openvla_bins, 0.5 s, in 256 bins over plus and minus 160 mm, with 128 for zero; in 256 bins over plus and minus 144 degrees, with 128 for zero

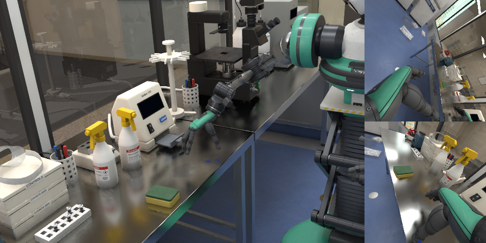R 73 99 1480, 11 98 17, -98 13 -15, 96, tips 15 -12 123, 21 104 125, 4 106 125, -13 107 122, -28 104 102. L 463 88 1070, -80 -6 60, 46 -69 55, 96, tips 15 12 123, 21 -106 124, 4 -106 125, -13 -107 122, -28 -104 102. Camera 764, -8 -91 -40

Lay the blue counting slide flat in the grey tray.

130 126 131 128 128 127 255 128 128 128 128 128 128 128 128 128 128 128 128 128 128 128 128 128 128 128 128 128 255 128 128 128 128 128 128 128 128 128 128 128 128 128 128 128
